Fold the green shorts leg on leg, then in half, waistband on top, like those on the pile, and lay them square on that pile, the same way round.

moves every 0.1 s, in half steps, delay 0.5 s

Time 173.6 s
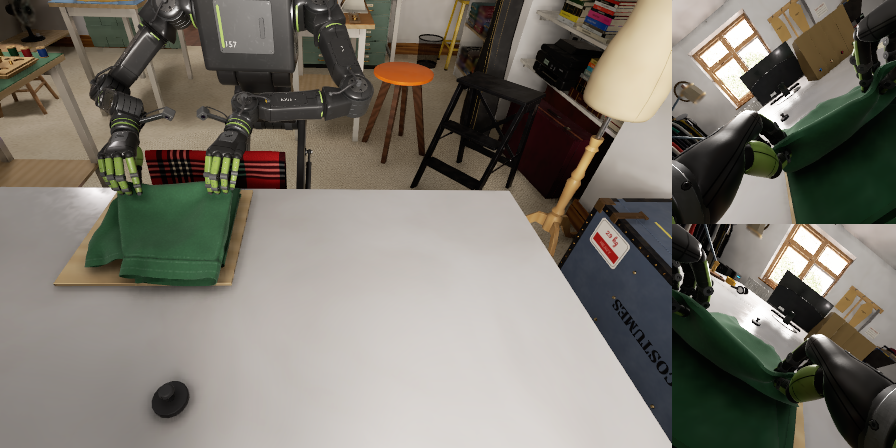C541 R388631426515586451515449415004t516539624i523555627m504561624r487559620l473553609e333617530 L435629428488586450509551585002t517453620i521436626m505435624r487439621l473438609e516601498

R502506520e517530522 L502504520
R501508524e521536528 L503508524
R501508526e521534530 L503510526502502500500
R501510526e524532532 L501510526
R501510524e524530532 L501510526500500502500
R501512524e525530529 L501512526
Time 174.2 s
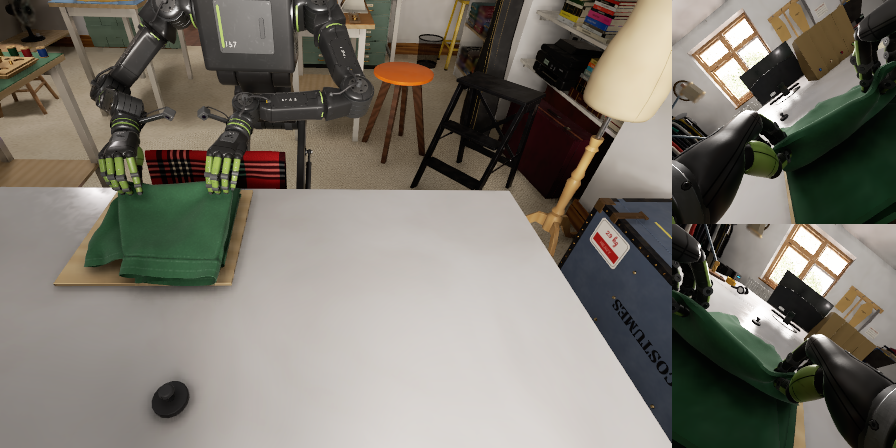C541 R388631428515586451515449415004t516539624i523555627m504561623r487559620l473553609e334620533 L435630429488586450509551585002t517453620i521436626m505435624r487439621l473438609e517602499

R500510520e523526526 L502512522
R500508516e519520522 L502508518
R501504512e511510513 L501504510
R503502506 L501502506
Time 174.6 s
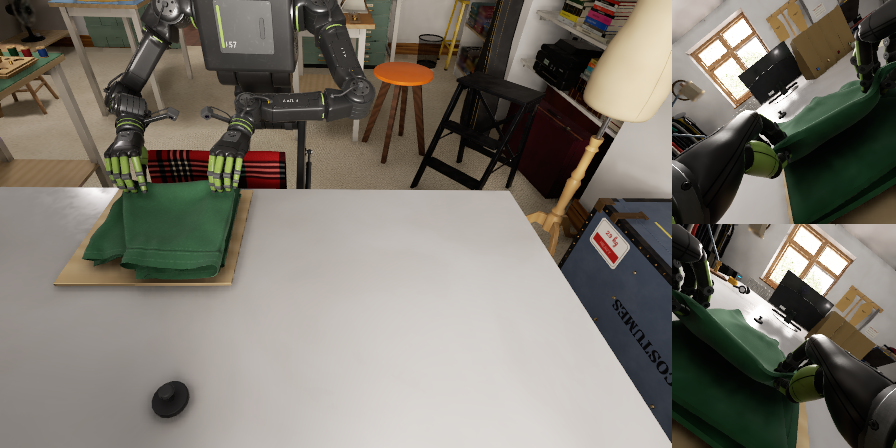C541 R388634433515586451515449415004t516539624i523555627m504561623r487559621l473553609e339627540 L435632434488586450510551586002t517453620i521436626m505435624r487439621l473438609e518604501

hold
hold
R501498506 L500498504
R501500510 L501500508502500500500
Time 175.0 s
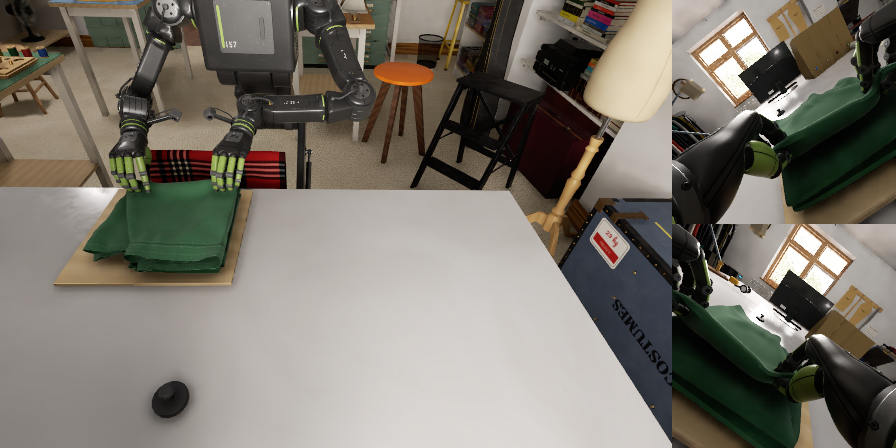C541 R388636437515586451515449415004t516539624i523555627m504561623r487559621l473553609e343631545 L435635438487586450509551586002t517453620i521436626m505435624r487439621l473438609e519606502

R501502512502500500500 L501502512
R501502512 L501502512502500500500
R499502512502500500500 L501502512502500500500e502496498
R500502514504500500500 L502502514502500500500
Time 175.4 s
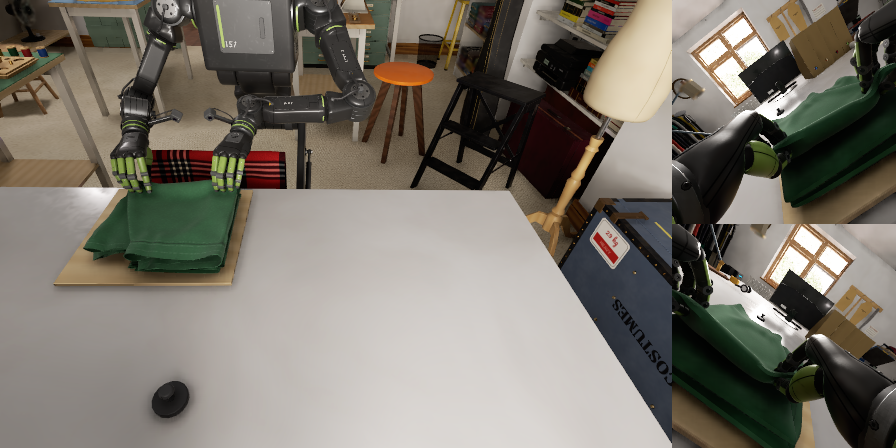C541 R388637437515586451515449415004t516539624i523555627m504561623r487559621l473553609e343631545 L435635439487586450509551586002t517453620i521436626m505435624r487439621l473438609e519606502

R501502512 L501500512502500500500
R501502510 L503502510
L503500506502500500500
hold
